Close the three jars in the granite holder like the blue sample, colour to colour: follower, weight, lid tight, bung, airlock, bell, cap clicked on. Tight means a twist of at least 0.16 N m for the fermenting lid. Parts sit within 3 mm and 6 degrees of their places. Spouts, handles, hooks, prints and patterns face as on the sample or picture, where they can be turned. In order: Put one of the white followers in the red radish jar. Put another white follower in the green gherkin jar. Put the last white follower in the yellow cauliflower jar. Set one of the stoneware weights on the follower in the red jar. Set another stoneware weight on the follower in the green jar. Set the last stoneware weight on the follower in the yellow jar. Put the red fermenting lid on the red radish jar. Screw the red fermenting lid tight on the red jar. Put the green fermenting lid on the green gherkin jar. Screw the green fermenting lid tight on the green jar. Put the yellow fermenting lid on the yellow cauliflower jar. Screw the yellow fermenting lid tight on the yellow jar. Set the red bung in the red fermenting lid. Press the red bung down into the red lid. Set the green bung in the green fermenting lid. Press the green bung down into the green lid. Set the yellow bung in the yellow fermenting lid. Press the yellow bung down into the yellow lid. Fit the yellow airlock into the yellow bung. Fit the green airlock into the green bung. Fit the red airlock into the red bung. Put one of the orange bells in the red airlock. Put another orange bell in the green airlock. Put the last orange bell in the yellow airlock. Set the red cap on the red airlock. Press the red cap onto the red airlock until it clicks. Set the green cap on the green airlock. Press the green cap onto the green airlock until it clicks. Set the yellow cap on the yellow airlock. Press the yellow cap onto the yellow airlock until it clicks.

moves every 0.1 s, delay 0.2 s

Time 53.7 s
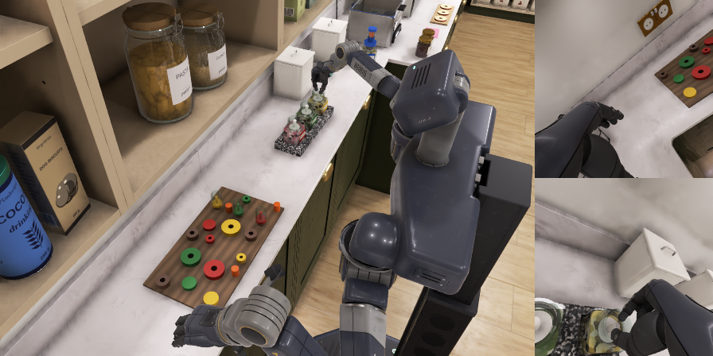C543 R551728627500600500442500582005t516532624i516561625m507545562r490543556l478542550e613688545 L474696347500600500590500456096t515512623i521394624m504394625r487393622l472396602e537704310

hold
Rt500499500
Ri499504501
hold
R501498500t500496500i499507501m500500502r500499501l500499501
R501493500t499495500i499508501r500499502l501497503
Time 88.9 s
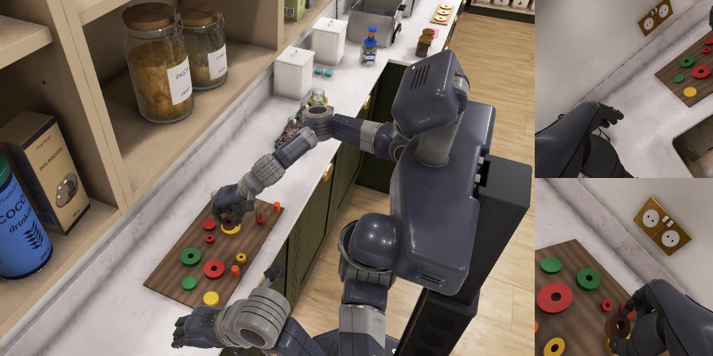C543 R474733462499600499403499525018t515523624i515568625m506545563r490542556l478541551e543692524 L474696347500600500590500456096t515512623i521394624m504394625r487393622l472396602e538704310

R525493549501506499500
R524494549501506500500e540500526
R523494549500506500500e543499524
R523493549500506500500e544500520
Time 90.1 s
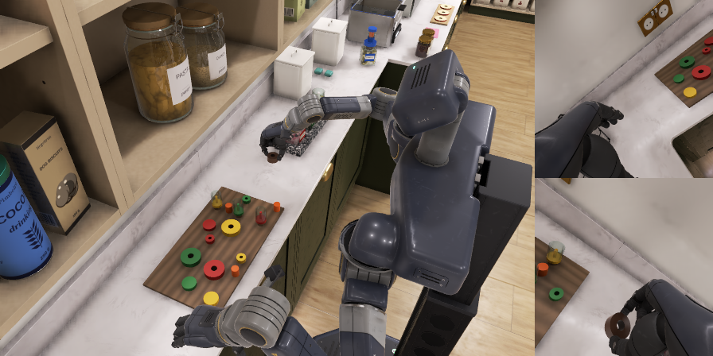C543 R506725527500600500414500551018t515523624i515568625m506545563r490542556l478541551e600693546 L474696347500600500590500456096t515512623i521394624m504394625r487393622l472396602e537704310

R523493549500506500500e528500495
R523494549500506500500e525499495
R523494549500506500500e521499495
R522494549501506500500e517497496
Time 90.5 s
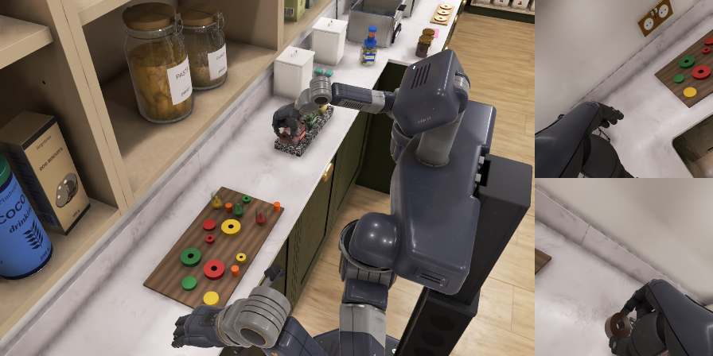C543 R516722549500600500419500559018t515523624i515568625m506545563r490542556l478541551e614693544 L474696347500600500590500456096t515512623i521394624m504394625r487393622l472396602e538704310

R523494549501506500500e513495497
R523493549500506500500e510496498
R523494548500506500500e508497498
R523494548501506500500e505496499
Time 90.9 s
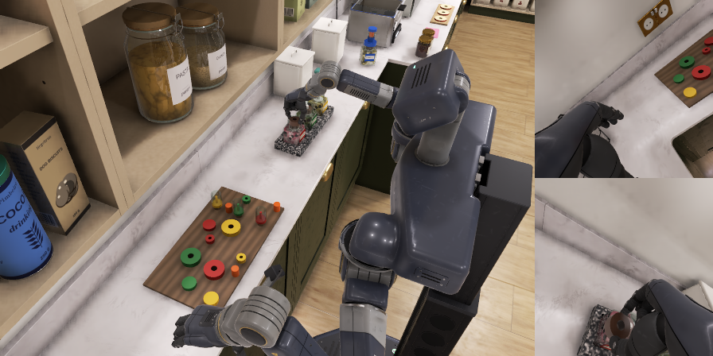C543 R526719572500600500425500566018t515523624i515568625m506545563r490542556l478541551e620691543 L474696347500600500590500456096t515512623i521394624m504394625r487393622l472396602e537704310

R523493549501506500500e501493501
R523494549500506500500e498493502
R522494548500506500500e494494503
R522493548501506500500e491493504
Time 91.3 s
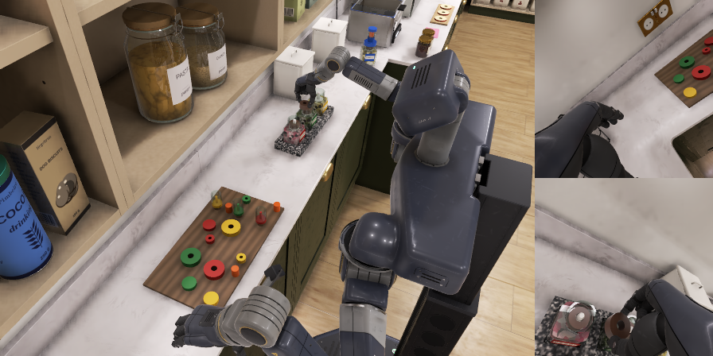C543 R536717594500600500431500573018t515523624i515568625m506545563r490542556l478541551e621689543 L474696347500600500590500456096t515512623i521394624m504394625r487393622l472396602e537704310

R522493548501506500500e488491505
R522496547501506500500e486490505
R519504541501505500500e484494505
R516510531501504500500e486499504
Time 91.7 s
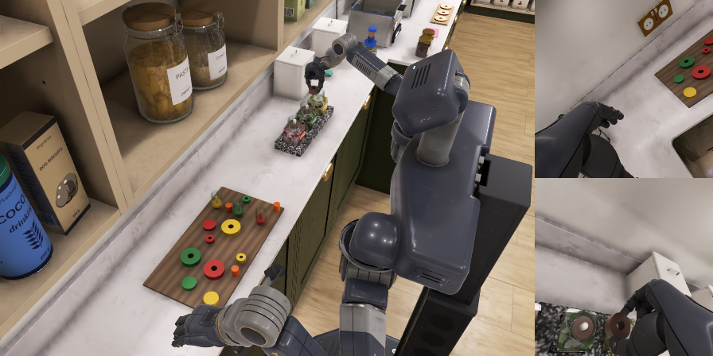C543 R545714616500600499438500579018t515523624i515568625m506545563r490542556l478541551e616685545 L474696347500600500590500456096t515512623i521394624m504394625r487393622l472396602e537704310

R509514517e493504501
R503513505501501500500e498506500
R500507499e500503500
hold
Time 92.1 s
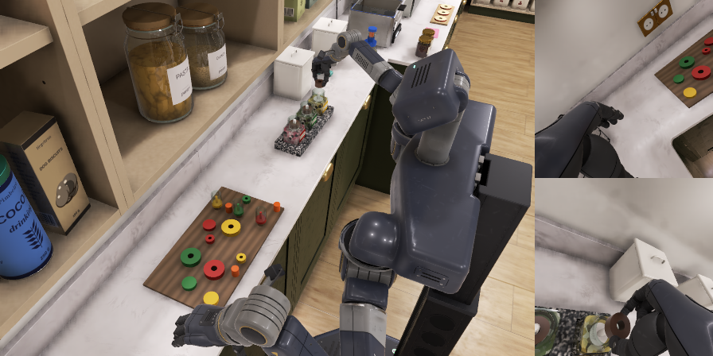C543 R551720628500600500442500581018t515523624i515568625m506545563r490542556l478541551e612686546 L474696347500600500590500456096t515512623i521394624m504394625r487393622l472396602e538704310

hold
R501499499
R501500499
R501503498
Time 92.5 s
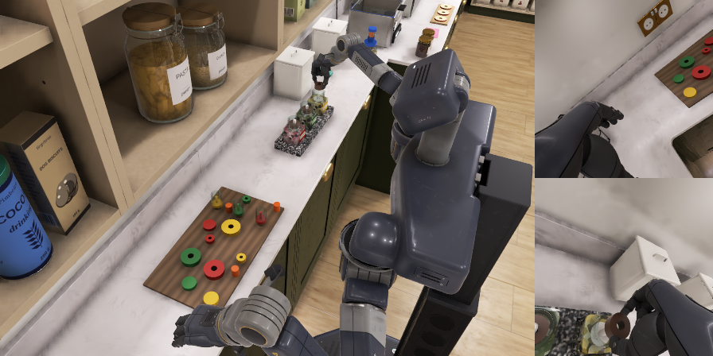C543 R551721627500600500442500581018t515523624i515568625m506545563r490542556l478541551e612686546 L474696347500600500590500456096t515512623i521394624m504394625r487393622l472396602e538704310

R500505498
R500506499
R500507499
R501507499
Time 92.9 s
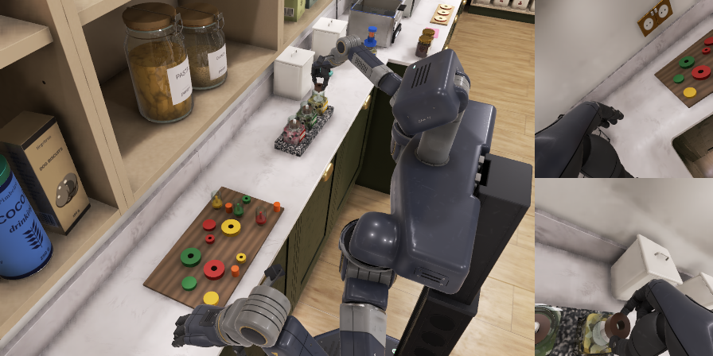C543 R550723627500600500442500581018t515523624i515568625m506545563r490542556l478541551e612687546 L474696347500600500590500456096t515512623i521394624m504394625r487393622l472396602e538704310

R501505499
R501502499
Rt500508499i501493499
Rt500502500i500498500
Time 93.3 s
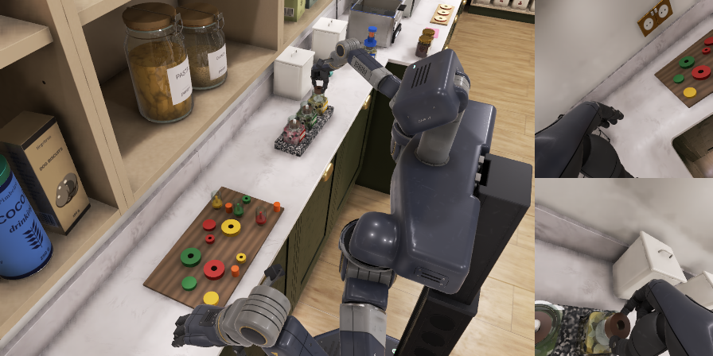C543 R550726627500600500442500581018t515523624i515568625m506545563r490542556l478541551e613689545 L474696347500600500590500456096t515512623i521394624m504394625r487393622l472396602e538704310

Rt500499500i500501500
Rt500498500i500502500
Rt500497500i500503500
Rt500495500i500505500m500500501r500500501l500500501
Rt500495500i500506500m500499505r500500503l500499503
Rm500499506r500499503l501497504
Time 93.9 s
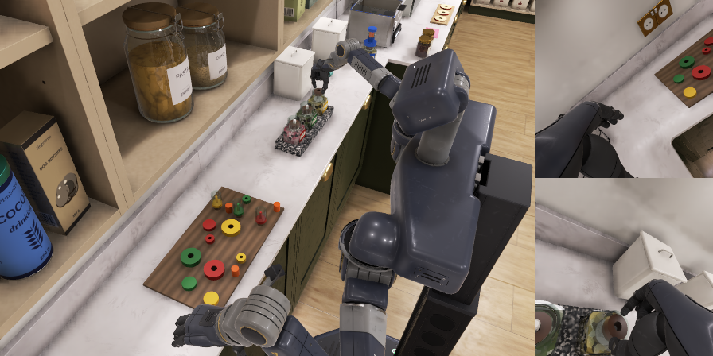C543 R550726627500600500442500581024t515520625i515573626m506545563r490542556l478541551e613689545 L474696347500600500590500456096t515512623i521394624m504394625r487393622l472396602e538704310

Rm500500506r500498507l501498505
Rm500500506l500499503
Rm500500505r500500504l500500502
Rr500500502l500500502
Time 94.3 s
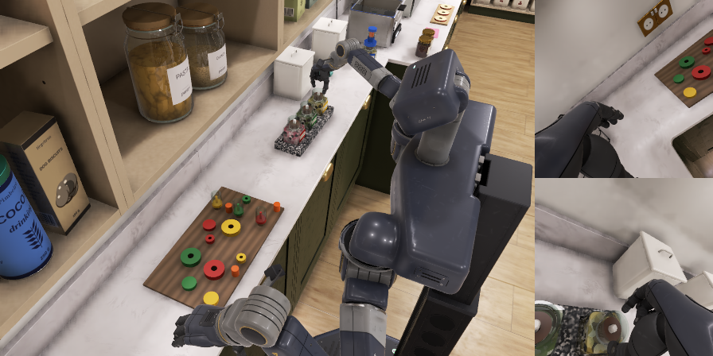C543 R550726627500600500442500581029t515516625i515577626m506544570r490541562l479539556e613689545 L474696347500600500590500456096t515512623i521394624m504394625r487393622l472396602e538704310

Rr500500502
Rl501500502
hold
R501498499t500495500i500505500l500500501
R501494499l500500501
R501488499
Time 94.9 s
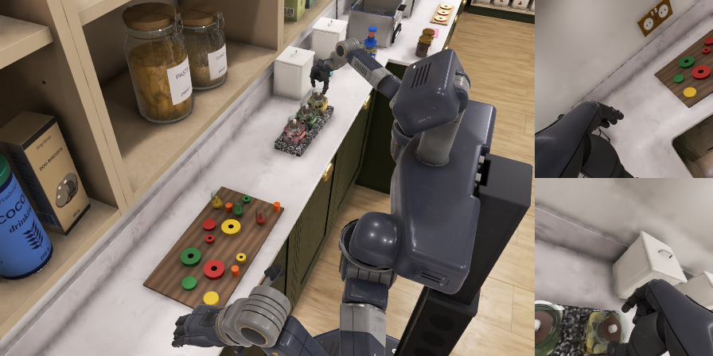C543 R550726627500600500442500581030t515516625i515578626m506544574r490541566l479539559e613689545 L474696347500600500590500456096t515512623i521394624m504394625r487393622l472396602e538704310

R501482499
R501479499
R500482499
R500488499499500500500
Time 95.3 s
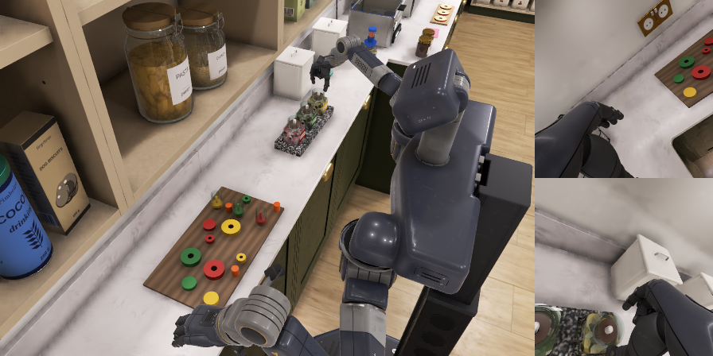C543 R551720627500600500442500582036t515512625i515582626m506544574r490540566l479539560e612685546 L474696347500600500590500456096t515512623i521394624m504394625r487393622l472396602e538704310

hold
hold
hold
R501499499
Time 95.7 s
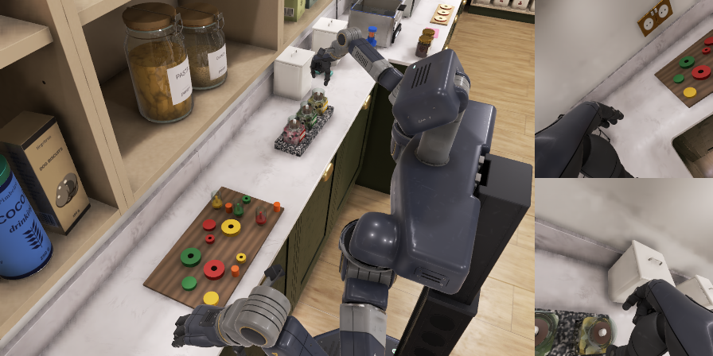C543 R550716627500600499442500582036t515511625i515582626m506544574r490540566l479539560e611684546 L474696347500600500590500456096t515512623i521394624m504394625r487393622l472396602e538704310

Ri500501500m500500501
R501499499t500496500i501505500m499500507
Rt500489501i504513501m499507528
Rt500482500i506518500m499533545
Rt501481498i506516499m501555541
Ri504509498m501550521
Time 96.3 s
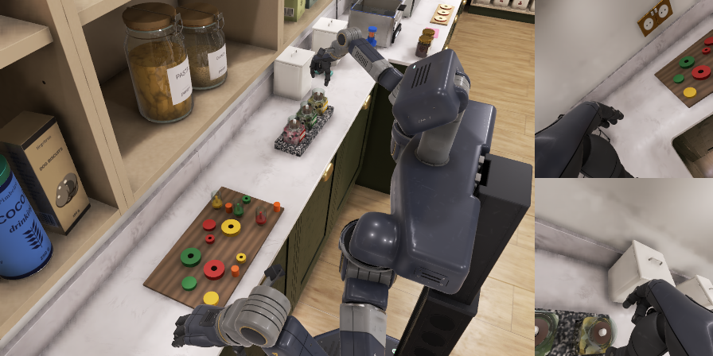C543 R550716627500600499442500582051t514503625i518593626m505546594r490540566l479539560e611684546 L474696347500600500590500456096t515512623i521394624m504394625r487393622l472396602e538704310

Ri503504499m500532504
hold
hold
R499500493500499500500t500505501i500494501m500493500
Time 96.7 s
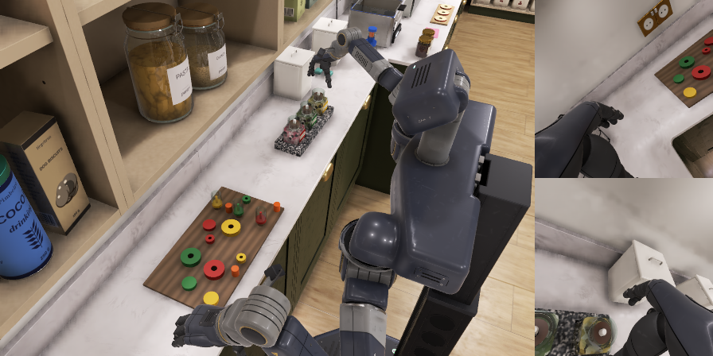C543 R550716627500600499442500582096t515488623i524605624m506605625r490540566l479539560e611684546 L474696347500600500590500456096t515512623i521394624m504394625r487393622l472396602e538704310

R497500486500497500500t500511501i500488501m500488500
R493501475500495500500t500514501i500489500m500488500e515506495
R490502464500493501500t500506500i500493499m500495500e520507494
R487504455500491501500t499505500i500499499m500496500
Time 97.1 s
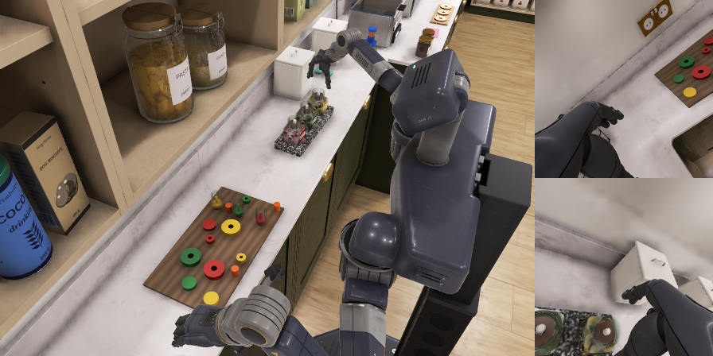C543 R548716621500600500439500579080t516498624i523593626m506594625r490540566l479539560e615685545 L474696347500600500590500456096t515512623i521394624m504394625r487393622l472396602e538704310

R486504451500489500500t500503500
R485504450500489500500t500508500i500498500m500496500r500500499l500500499
R485504450499489500500t500502500i500498500m500499500r500499500l500501500e511509494
R485505450499489500500t500499500l501500500e509507495
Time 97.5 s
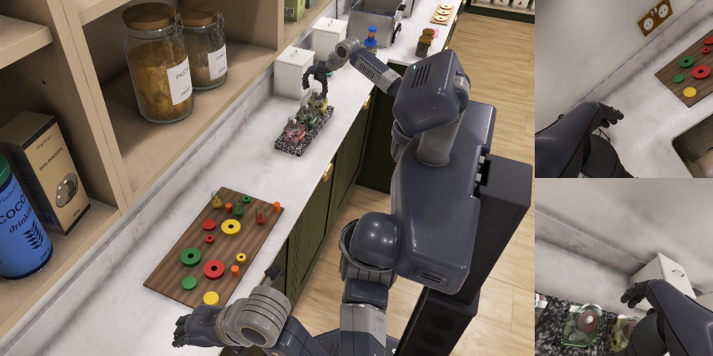C543 R543718603500600500429500570073t515503624i523592625m506591625r490540566l479539560e623691542 L474696347500600500590500456096t515512623i521394624m504394625r487393622l472396602e537704310

R485504450500489500500r500500501l500500501e507509495
R485504450500489500500e504508496
R485504451499490500500e501506498
R485505451499490500500e498506499
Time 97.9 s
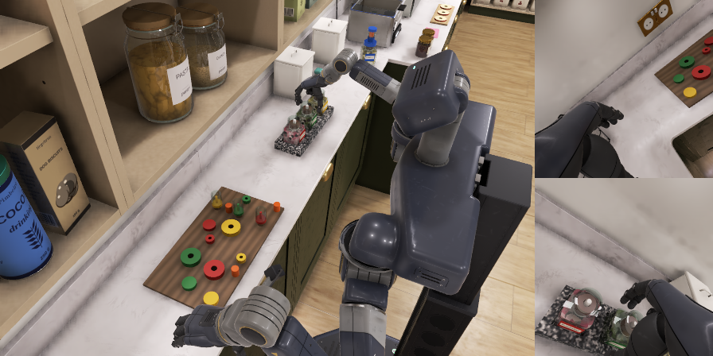C543 R536720581500600501418499557071t515504624i523590625m506590625r490540566l479539560e627695539 L474696347500600500590500456096t515512623i521394624m504394625r487393622l472396602e537704310

R484505450499489500500e496506500
R483504451499489500500e493504502
R483504451500489500500e491505503
R483504451500489500500e487505504
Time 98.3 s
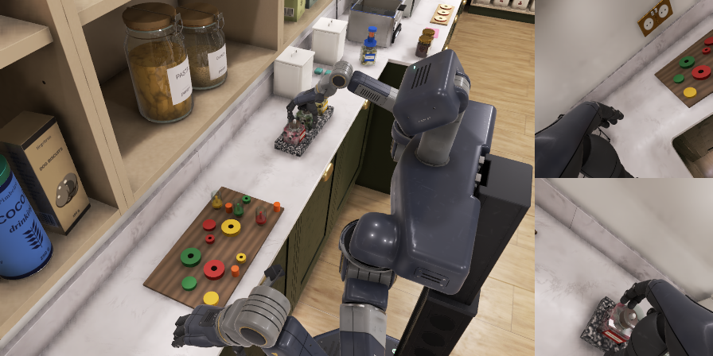C543 R527723556500600500409500541071t515504624i523590625m506590625r490540566l478539560e625697539 L474696347500600500590500456096t515512623i521394624m504394625r487393622l472396602e537704310

R482504452499489500500e483502506
R481504453499489500500e479501507
R481504452500489500500e474502507
R480505452500490500500e473501508
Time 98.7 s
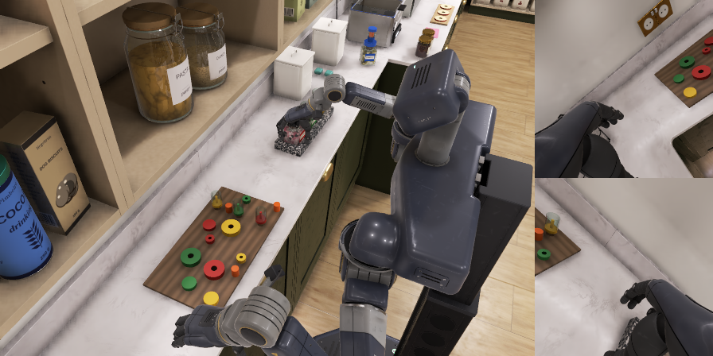C543 R520724537500600500404500527071t515504624i523590625m506590625r490540566l478539560e617698542 L474696347500600500590500456096t515512623i521394624m504394625r487393622l472396602e537704310

R480505453500490501500e468499506
R479504453500489501500e465500505
R479504454499489500500e460500503
R478504454499489500500e458499501
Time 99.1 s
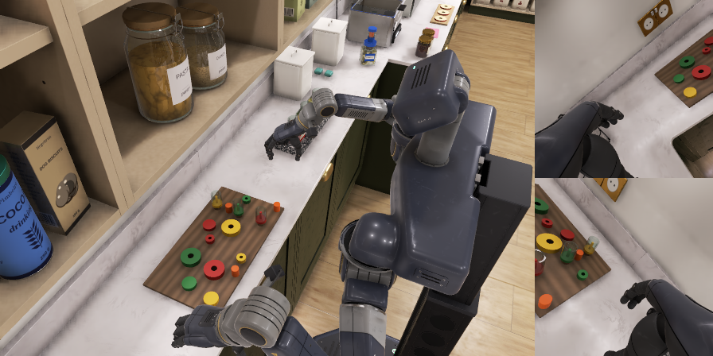C543 R510727516500600500401500511071t515504624i523590625m506590625r490540566l478539560e603698545 L474696347500600500590500456096t515512623i521394624m504394625r487393622l472396602e537704310

R477504454500489501500e456499498
R477504454500489501500e456500495
R477504455500490500500e454499491
R476504455500490500500e454498488
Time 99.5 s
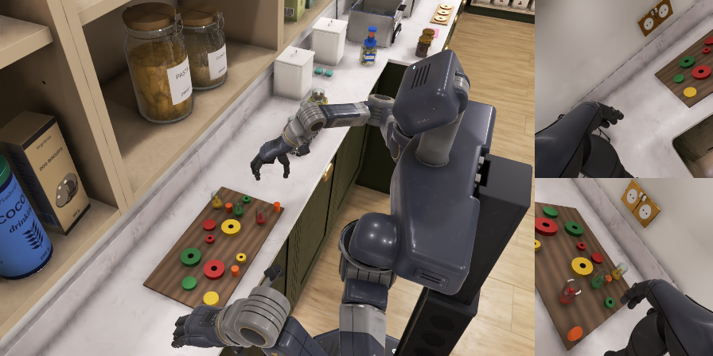C543 R498729493500600500400500492071t515504624i523590625m506590625r490540566l478539560e583698544 L474696347500600500590500456096t515512623i521394624m504394625r487393622l472396602e537704310

R475505456500489501500e456498485
R475504456500489501500e458499482
R476504456500489500500e459499479
R475504456499489500500e461498476
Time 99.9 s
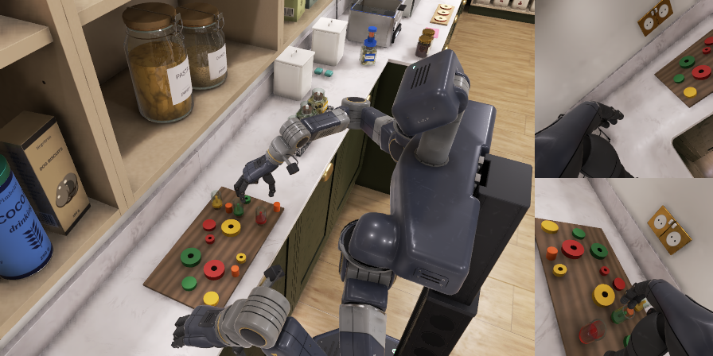C543 R488731475500600500403500477071t515504624i523590625m506590625r490540566l478539560e563696537 L474696347500600500590500456096t515512623i521394624m504394625r487393622l472396602e538704310

R475504456499490501500e463499473
R475504456500490501500e465498471
R475504457500489501500e467498468
R475503457499489501500e470496467
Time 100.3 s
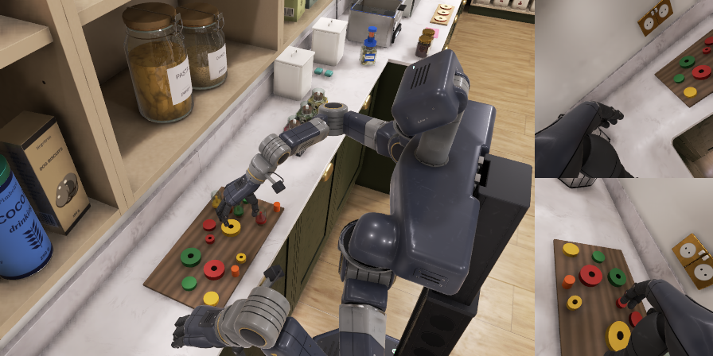C543 R476733455501600500408501462071t515504624i523590625m506590625r490540566l478539560e545695525 L474696347500600500590500456096t515512623i521394624m504394625r487393622l472396602e538704310

R476505458499490501500
R480512464500492501500
R485518473500493501500
R492518486
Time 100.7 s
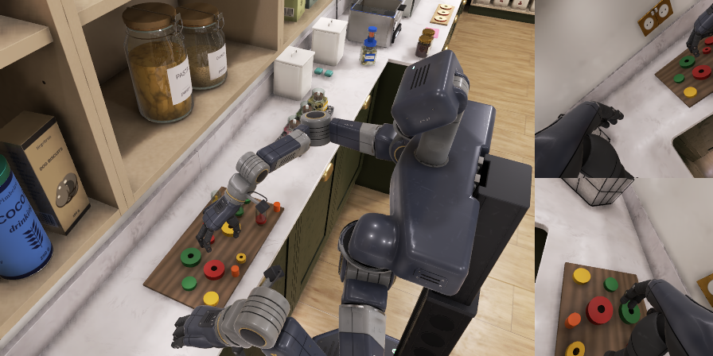C543 R464736435500600500415500447071t515504624i523590625m506590625r490540566l478539560e533695510 L474696347500600500590500456096t515512623i521394624m504394625r487393622l472396602e538704310

R498514496
R502508501
hold
hold
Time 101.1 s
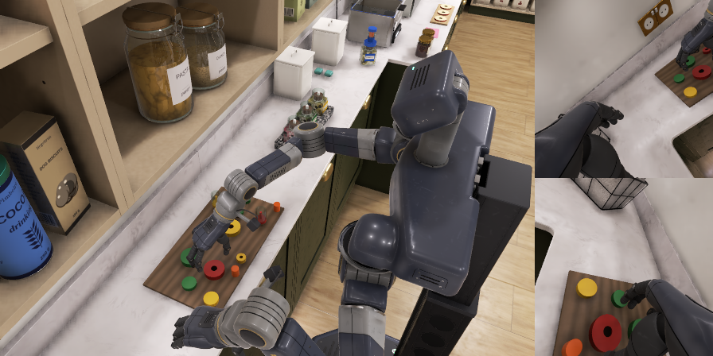C543 R461743430500600500418500443071t515504624i523590625m506590625r490540566l478539560e532698506 L474696347500600500590500456096t515512623i521394624m504394625r487393622l472396602e538704310

hold
hold
R501499501
R502499502
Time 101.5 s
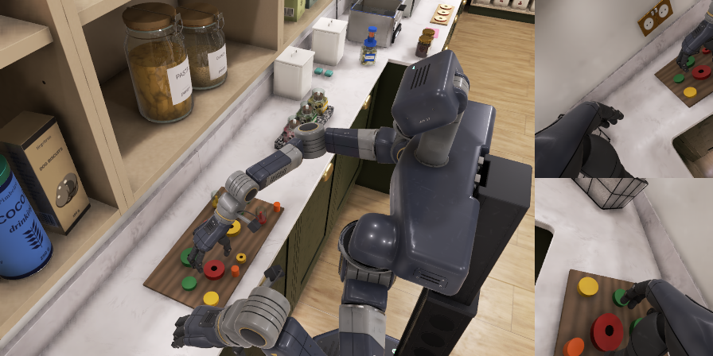C543 R461743430500600500418500443071t515504624i523590625m506590625r490540566l478539560e532698506 L474696347500600500590500456096t515512623i521394624m504394625r487393622l472396602e538704310

hold
R502499502
hold
hold
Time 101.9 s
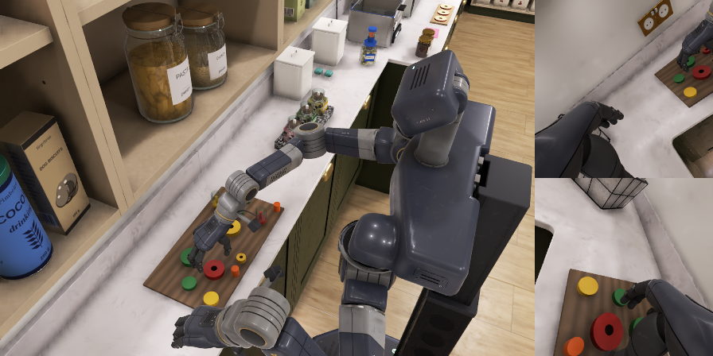C543 R461743430500600500418500443071t515504624i523590625m506590625r490540566l478539560e532698506 L474696347500600500590500456096t515512623i521394624m504394625r487393622l472396602e538704310

R501505500
R500511500
R501518500e501506498
R501522500
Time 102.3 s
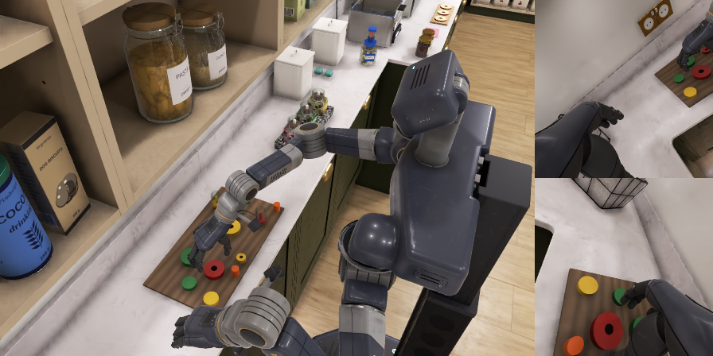C543 R461745430500600500418500443071t515504624i523590625m506590625r490540566l478539560e532699506 L474696347500600500590500456096t515512623i521394624m504394625r487393622l472396602e538704310

R501518501
R501511501t500504500i500496500m500496500
R501505501t500505500i500495500m500495500
Rt500505500i500495500m501495500
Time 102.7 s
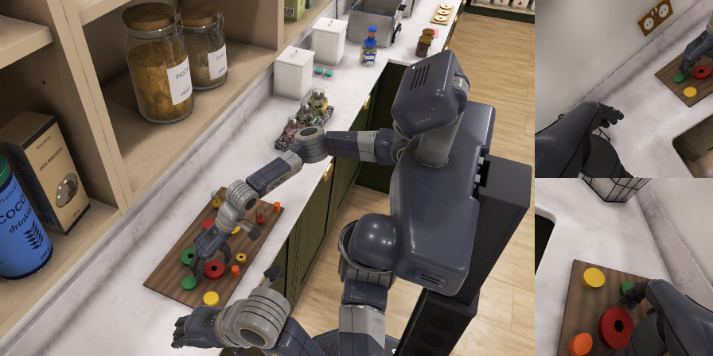C543 R461754430500600500418500443069t515504624i523589625m506589625r490540566l478539560e533703505 L474696347500600500590500456096t515512623i521394624m504394625r487393622l472396602e537704310

Rt500504500i500495500m501495500
Rt500504500i500495500m500495500
Rt500504500i500495500m500495500
Rt500504500i500495500m500495500
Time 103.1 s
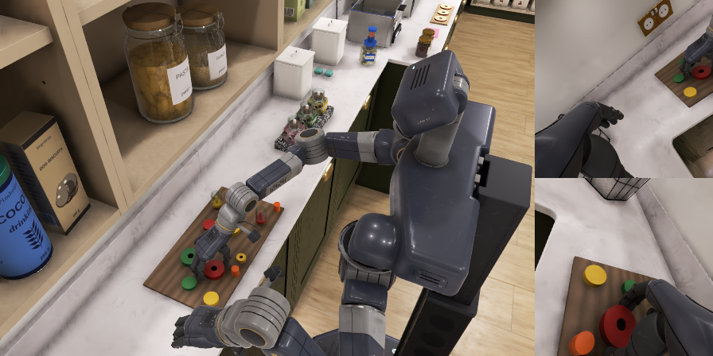C543 R461754430500600500418500443058t515510624i523583625m507583625r490540566l478539560e533703505 L474696347500600500590500456096t515512623i521394624m504394625r487393622l472396602e537704310

Rt500501500i501500500m500499500
Rt500505500i500499500m500499500r500500499l501500499
Rt500510499i500497500m500497499r500500497l501500497
Rt500513499i499495500m500495499
R502498500t501511499i499494500r500500497l501500497
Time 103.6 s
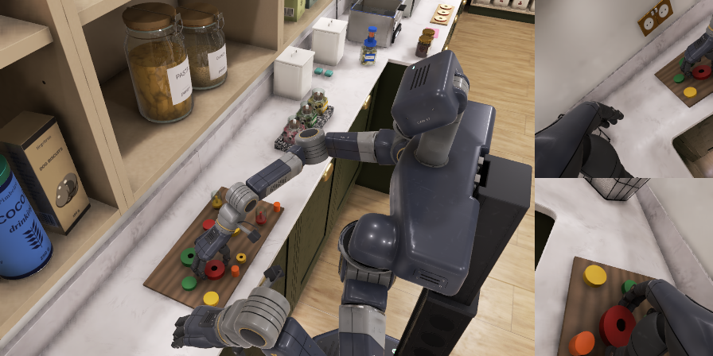C543 R461754430500600500418500443054t515512624i524581625m506581625r490540564l479539558e533703505 L474696347500600500590500456096t515512623i521394624m504394625r487393622l472396602e537704310

R502493500t501512499i499492499m500493499r500500497l501500497
R502485501r500500497
R504474505r500500497l500500498
R507467511500499500500r500500497l500500498e501484512
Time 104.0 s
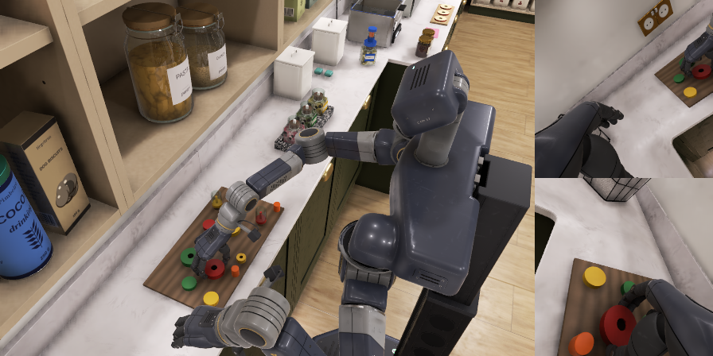C543 R461751430500600500418500443053t515512624i524580625m506580625r491540561l480539555e533702506 L474696347500600500590500456096t515512623i521394624m504394625r487393622l472396602e537704310

R515469523e508486522
R522476534500498500500r499501498l500501498e518492532
R527484541500497500500
R529489545500497499500
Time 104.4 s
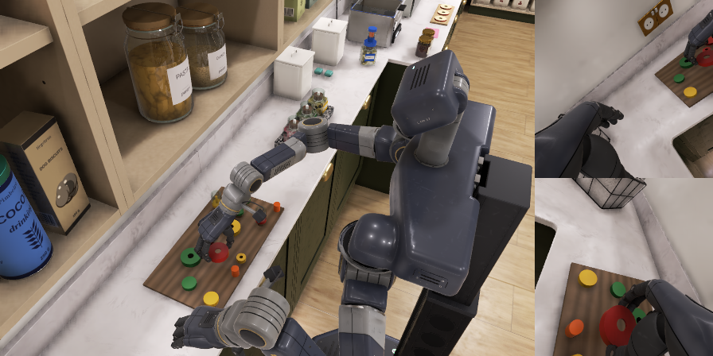C543 R467739440499600500419499442053t515512624i524580625m506580625r491540558l479540553e538697516 L474696347500600500590500456096t515512623i521394624m504394625r487393622l472396602e538704310

R529491545500497499500r500501499l500501499
R528491545e536503530
R529492545500498500500e539499529
R529492545500497499500r500501499l500501499
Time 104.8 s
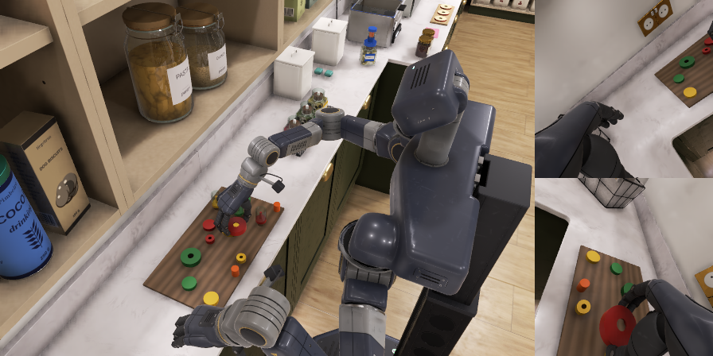C543 R480734462499600500421499439053t515512624i524580625m506580625r490541557l478541551e553698531 L474696347500600500590500456096t515512623i521394624m504394625r487393622l472396602e538704310

R528492546500497499500
R526491546500497500500
R525491547500497500500r500501499e539501514
R524491547500497499500e537499511
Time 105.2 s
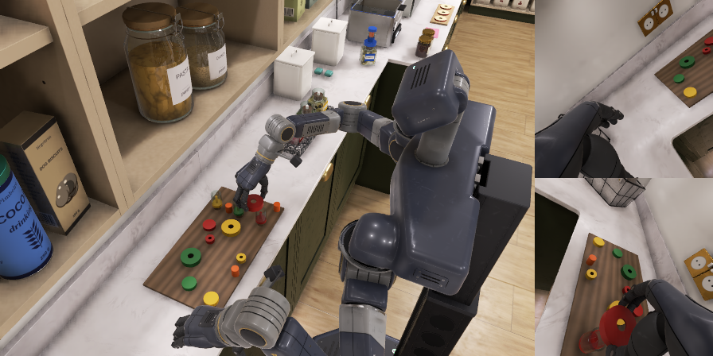C543 R491730480499600500424499436053t515512624i524580625m506580625r490542556l478542551e572700540 L474696347500600500590500456096t515512623i521394624m504394625r487393622l472396602e538704310

R523492548500497499500e535500508
R522492548e531500505
R521491549500498499500e528499504
R520491549500497500500e524496503
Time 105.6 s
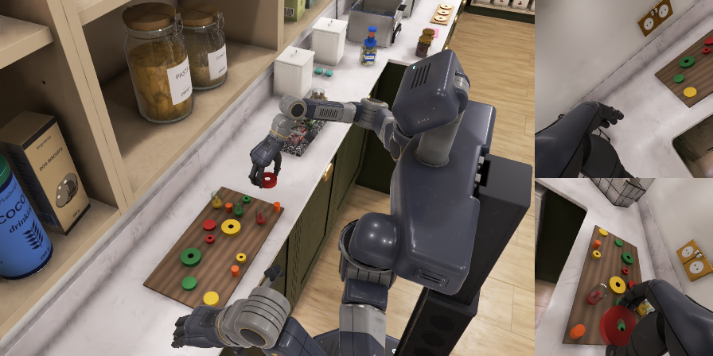C543 R501727501499600499426499433053t515512624i524580625m506580625r490543556l478542551e588700544 L474696347500600500590500456096t515512623i521394624m504394625r487393622l472396602e538704310

R519492549501497500500
R518492549501497499500
R516491550500497499500
R515491550500498500500e507489503
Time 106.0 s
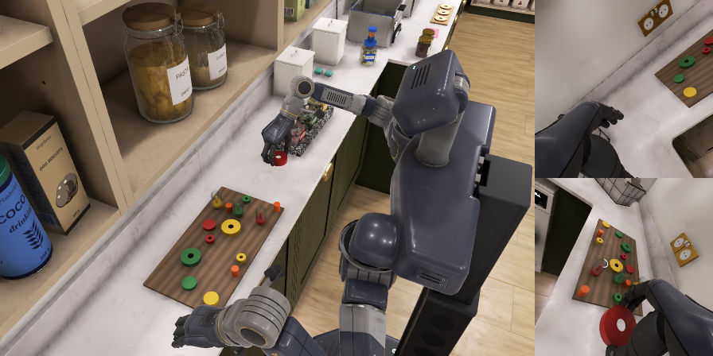C543 R509723523500600500429500429053t515512624i524580625m506580625r490543556l478542551e598699545 L474696347500600500590500456096t515512623i521394624m504394625r487393622l472396602e537704310

R514492550500498500500e504485504
R514492551501497500500
R514491550501497500500
R514491550501497499500
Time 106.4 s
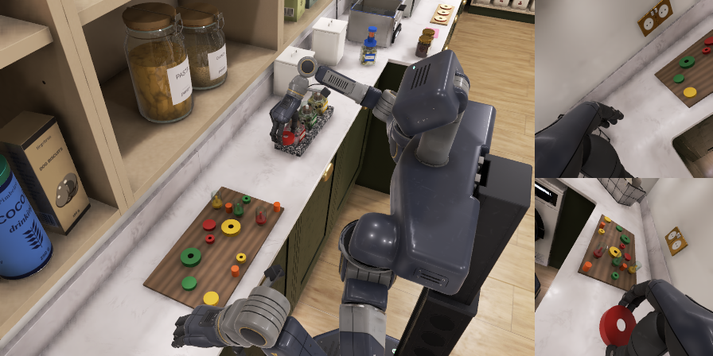C543 R516719546499600499432499427053t515512624i524580625m506580625r490543556l478542551e600694546 L474696347500600500590500456096t515512623i521394624m504394625r487393622l472396602e537704310

R513492550e487478504
R513493549500498500500
R512500544500498500500
R509509535501498500500
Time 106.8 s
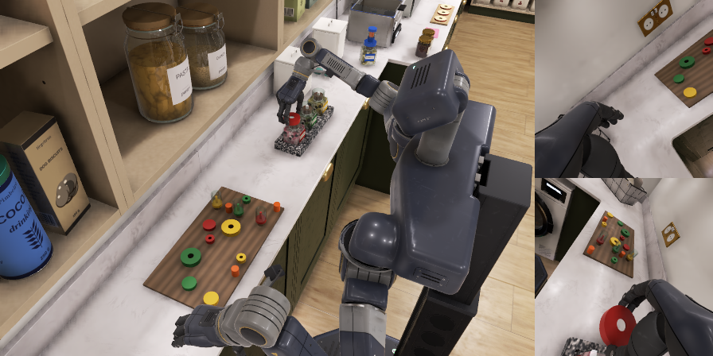C543 R522716569500600499435499424053t515512624i524580625m506580625r490543556l478542551e594685548 L474696347500600500590500456096t515512623i521394624m504394625r487393622l472396602e538704310

R506513520t502512499
R503513506
R501508501
hold
